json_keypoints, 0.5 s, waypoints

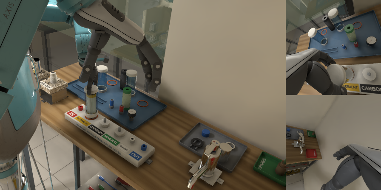R 418 -302 544, 0 0 -100, 100 -1 0, 96, tips 15 -12 123, 21 106 124, 4 106 125. L 297 255 165, -2 -37 -93, -7 -93 37, 65, tips 16 -7 124, 24 -86 125, 6 -87 126. Base. Camera 425 -706 771, 8 84 -53, 99 -3 10
{"right": {"points": [417.7, -301.9, 664.1, 359.9, -301.6, 544.0, 475.9, -302.5, 544.1], "thumb": [15.0, -12.0, 123.1], "index": [21.2, 105.6, 124.2], "middle": [4.0, 106.3, 125.3]}, "left": {"points": [300.0, 299.3, 276.6, 294.4, 215.4, 181.2, 300.2, 293.9, 149.5], "thumb": [15.6, -6.6, 124.4], "index": [24.2, -86.2, 125.5], "middle": [6.0, -86.8, 125.5]}, "base": [0.0, 0.0, 0.000]}

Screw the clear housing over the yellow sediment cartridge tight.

{"right": {"points": [417.9, -301.9, 663.8, 360.1, -301.6, 543.8, 476.0, -302.5, 543.9]}, "left": {"points": [321.1, 292.9, 276.6, 283.3, 230.1, 176.7, 313.1, 279.1, 153.7], "thumb": [16.2, -23.8, 123.4], "index": [23.2, -76.8, 125.5], "middle": [5.9, -76.7, 124.6]}, "base": [0.0, -0.1, 0.000]}
